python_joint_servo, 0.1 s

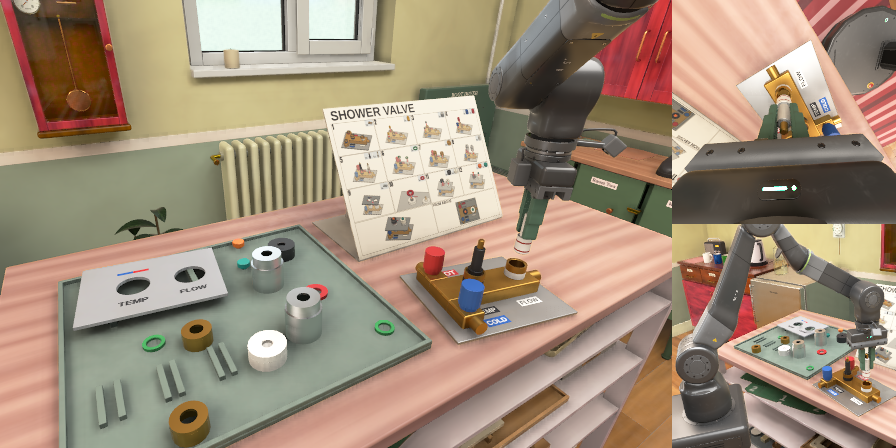R joints -1 39 85 0 56 94, 562 -54 123, -1 0 -100, -100 5 1, 16. Torso joints 491. Base. Camera -36 252 418, 89 1 -45, 3 -100 3
arm.servo_j([-0.023, 0.675, 1.492, -0.002, 0.981, 1.641])
arm.gripper.move(0.016)
torso.move(0.491)
base.move(0.000, 0.000, 0.000)

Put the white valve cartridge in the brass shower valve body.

arm.servo_j([-0.024, 0.704, 1.504, -0.003, 0.935, 1.641])
arm.gripper.move(0.000)
